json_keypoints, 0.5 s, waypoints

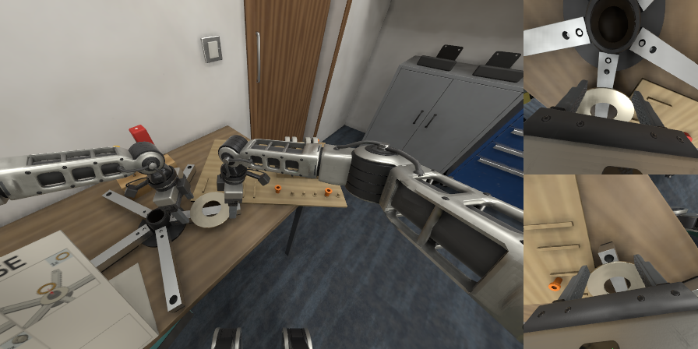R 444 94 60, -2 14 -99, -99 -12 0, 80. L 428 236 59, 2 -13 -99, 99 12 0, 80. Base. Head 0 46. Camera 120 0 526, 69 0 -72, 0 -100 0
{"right": {"points": [446.6, 77.1, 178.4, 493.9, 99.6, 59.5, 394.7, 88.0, 59.8]}, "left": {"points": [425.7, 251.9, 178.1, 477.2, 242.0, 59.1, 377.8, 229.8, 59.2]}, "base": [0.0, 0.0, 0.000], "head": [0.001, 0.803]}

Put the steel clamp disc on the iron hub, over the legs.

{"right": {"points": [447.2, 79.3, 161.1, 494.9, 102.0, 42.3, 395.7, 90.0, 42.3]}, "left": {"points": [426.6, 248.9, 161.7, 478.0, 239.1, 42.7, 378.7, 226.8, 42.8]}, "base": [0.2, 0.0, 0.000]}
